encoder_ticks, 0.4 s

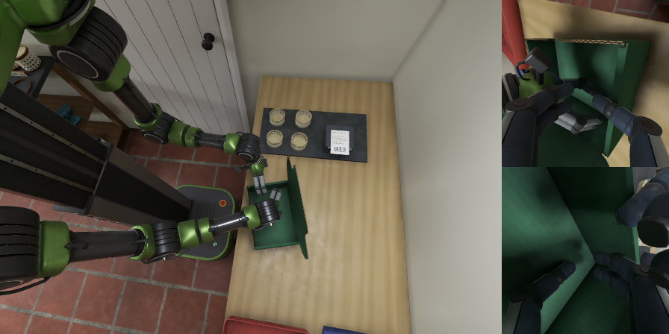R joints -26 15 65 5 -77 -54, 515 88 838, 14 70 -70, 13 69 71, 22, tips 0 -21 146, 12 19 146, -12 18 147. L joints -6 -8 103 0 -87 -69, 457 95 901, 27 -63 -72, -10 73 -68, 23, tips 0 17 144, 12 -23 146, -12 -23 146. Torso joints 752. Base. Camera 533 -164 1881, -13 33 -93, 98 15 -9
1754,2213,2793,2099,1176,1434,22,0,-21,146,12,19,146,-12,18,147,1976,1955,3222,2048,1060,1265,23,0,17,144,12,-23,146,-12,-23,146,752,0,0,2048

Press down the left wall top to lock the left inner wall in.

1771,2172,2926,1910,1027,1275,18,0,-18,146,12,17,147,-12,17,147,1983,1958,3197,2066,1079,1255,62,0,56,147,12,-23,146,-12,-23,146,751,0,0,2048
